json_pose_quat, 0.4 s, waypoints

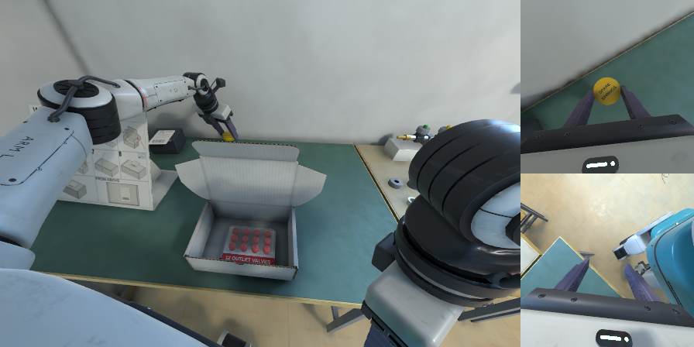R 242 -138 139, -10 -23 -97, -78 62 -7, 86. L 734 388 84, 47 -6 -88, -13 -99 0, 64. Base. Head 20 42. Camera 149 29 463, 70 25 -67, 34 -94 0
{"right": {"position": [0.242, -0.138, 0.139], "rotation": [0.097, 0.425, -0.896, 0.084], "gripper": 0.086}, "left": {"position": [0.734, 0.388, 0.084], "rotation": [0.016, 0.968, -0.065, 0.242], "gripper": 0.064}, "base": [0.000, 0.000, 0.000], "head": [0.349, 0.734]}

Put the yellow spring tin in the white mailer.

{"right": {"position": [0.241, -0.138, 0.139]}, "left": {"position": [0.642, 0.327, 0.175], "rotation": [0.014, 0.961, -0.081, 0.264], "gripper": 0.057}}
